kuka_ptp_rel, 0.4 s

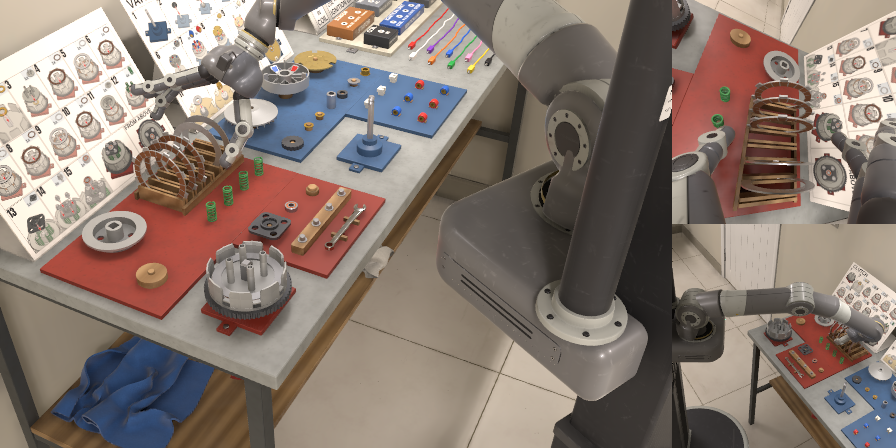R joints 9 71 21 56 9 73 -75, 765 203 116, -5 71 -70, 81 44 39, 132, tips 0 -79 176, 30 122 159, 0 76 178, -30 124 157. Torso joints 873. Base. Camera -388 689 862, 65 -45 -61, -57 -82 1

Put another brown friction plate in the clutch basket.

PTP_REL {A1 -0.52, A2 1.92, A3 0.06, A4 -1.13, A5 0.21, A6 -0.93, A7 -0.10}
GRIP(131.7)
